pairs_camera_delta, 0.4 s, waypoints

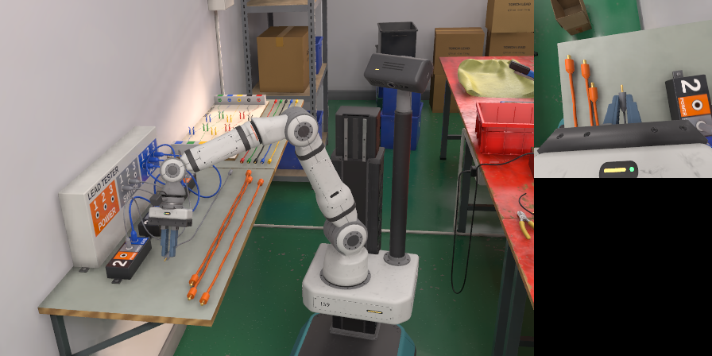R -269 203 1601, -5 100 -1, -97 -5 23, 11. Base. Camera 897, -5 -91 -41

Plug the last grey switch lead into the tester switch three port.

position x=+7 y=-115 z=+21 rotation rx=+1.0 ry=+18.1 rz=+8.1 grip=-11 | base forward=+0 left=+0 turn_left=+0.0
